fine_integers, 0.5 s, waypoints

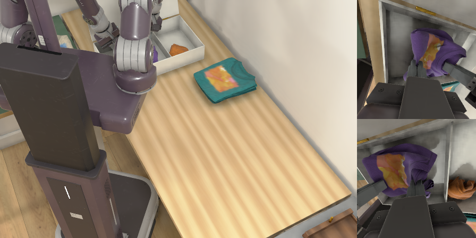R 480 -75 92, -17 18 -97, 64 -73 -24, 4. L 407 15 91, 23 -26 -94, 63 -70 34, 6. Base. Camera -839 -555 1313, 61 16 -78, 25 -97 0
48019,-7511,9173,-27249,-10244,1386,449,40746,1459,9136,26215,10047,1758,595,0,0,0

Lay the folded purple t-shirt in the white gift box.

48249,-7736,7116,-27338,-10280,1290,0,40507,1687,7039,26589,10156,1558,419,1,7,3
